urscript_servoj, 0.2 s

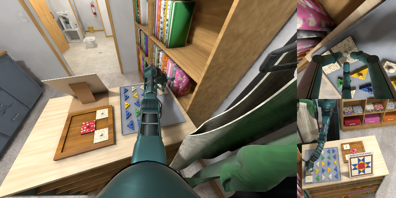R joints 3 66 42 -41 -71 -130, 742 -128 890, 15 -20 -97, -59 77 -25, 24, tips 0 -21 152, 17 10 153, -18 10 153. Torso joints 525. Base. Camera 111 -2 1421, 69 -1 -72, -2 -100 0
servoj([0.0470, 1.1461, 0.7310, -0.7158, -1.2386, -2.2656])
rq_move(214)
set_thumb([0.000, -0.021, 0.152])
set_index([0.017, 0.010, 0.153])
set_middle([-0.018, 0.010, 0.153])
set_torso([0.525])
set_base([0.000, 0.000, 0.0000])

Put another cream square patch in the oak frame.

servoj([0.0521, 1.1744, 0.6383, -0.7481, -1.1906, -2.2056])
set_base([0.000, 0.000, 0.0004])
